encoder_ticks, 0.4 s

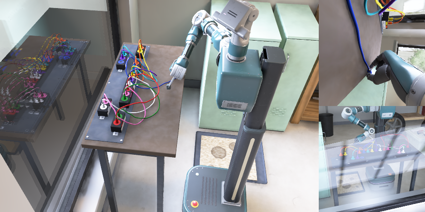R joints 85 68 -130 128 34 -113 97, 300 -407 13, -47 -58 -66, 76 -65 3, 8, tips 15 30 124, 15 64 125, 6 43 74, -10 40 66, -21 39 59. Torso joints 697. Base. Camera 196 1061 1120, 12 -72 -69, -99 -16 0
3015,2817,564,3503,2434,763,3154,8,15,30,124,15,64,125,6,43,74,-10,40,66,-21,39,59,697,0,0,2048

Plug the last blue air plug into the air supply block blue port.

3009,2814,564,3498,2433,768,3157,2,15,36,123,16,58,124,6,43,73,-10,40,65,-21,40,58,697,0,0,2048
